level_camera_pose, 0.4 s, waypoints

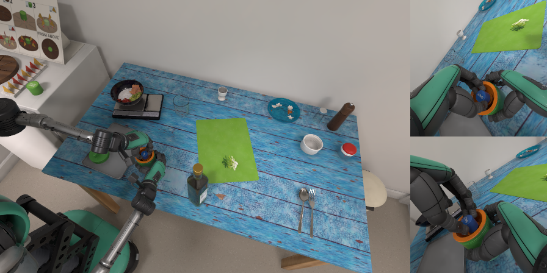R -211 832 436, -55 41 73, 79 -2 61, 65, tips 15 3 125, 21 83 126, 4 84 125, -13 85 121, -28 88 110. L -211 783 431, 0 100 0, -67 0 -74, 19, tips 15 -28 125, 25 -61 126, 6 -62 125, -10 -42 58, -22 -41 53. Base. Camera 923, 3 84 55, 100 -3 0
R447708359445541573579498561065t500500500i500500500m500500500r500500500l500500500 L447696358500600500433500426019t500500500i500500500m500500500r500500500l500500500 B500500500

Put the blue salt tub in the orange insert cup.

R447708359445541573579498562050t501521500i500487499m501493499r501497500l500501500 L447697358500600500433500426004t502491498i499505498m500503499l501500501
